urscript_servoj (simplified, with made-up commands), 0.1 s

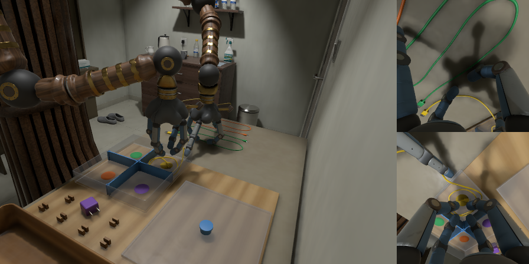R joints 9 16 -39 98 10 -110 121, 581 -30 83, -1 0 -100, 3 -100 0, 29, tips 0 -24 179, 24 0 179, 0 24 179, -24 0 179. L joints 39 74 -127 91 69 -54 -115, 612 202 9, 0 0 -100, 100 1 0, 34, tips 0 27 162, 146 0 157, 0 -27 163, -146 0 157. Torso joints 513. Base. Camera 950 -591 483, -37 81 -45, 89 44 7
right: servoj([0.1658, 0.2742, -0.6883, 1.7020, 0.1817, -1.9140, 2.1055])
right: rq_move(217)
right: set_thumb([0.000, -0.024, 0.179])
right: set_index([0.024, 0.000, 0.179])
right: set_middle([0.000, 0.024, 0.179])
right: set_ring([-0.024, 0.000, 0.179])
left: servoj([0.6781, 1.2947, -2.2240, 1.5910, 1.2116, -0.9481, -2.0046])
left: rq_move(211)
left: set_thumb([0.000, 0.027, 0.162])
left: set_index([0.146, 0.000, 0.157])
left: set_middle([0.000, -0.027, 0.163])
left: set_ring([-0.146, 0.000, 0.157])
set_torso([0.513])
set_base([0.000, 0.000, 0.0000])

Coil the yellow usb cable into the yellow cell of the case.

right: servoj([0.2145, 0.2872, -0.7520, 1.6937, 0.2095, -1.9055, 1.6806])
right: rq_move(216)
right: set_index([0.025, 0.000, 0.179])
left: set_thumb([0.000, 0.026, 0.163])
left: set_index([0.147, 0.000, 0.157])
left: set_middle([0.000, -0.026, 0.162])
set_base([0.000, 0.000, 0.0003])
